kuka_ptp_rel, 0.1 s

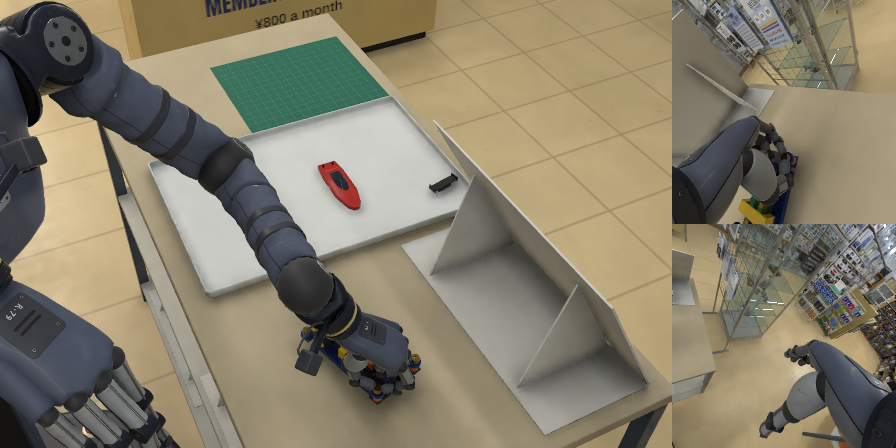R joints 112 52 -75 118 84 -97 65, 472 -189 468, 0 0 -100, 100 0 0, 96, tips 15 -12 123, 21 106 124, 4 106 125, -13 107 122, -28 104 102. L joints 29 29 -43 97 9 -80 60, 572 194 44, 0 0 -100, -95 -31 0, 2, tips 16 -34 107, 20 -57 108, 7 -45 70, -10 -42 63, -21 -40 56. Torso joints 735. Base. Camera 789 -417 1010, -30 65 -70, 91 42 0

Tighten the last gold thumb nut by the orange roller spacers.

L: GRIP(0.0)
L: SET_thumb({thumb_x -1.6, thumb_y -1.1, thumb_z -0.2})
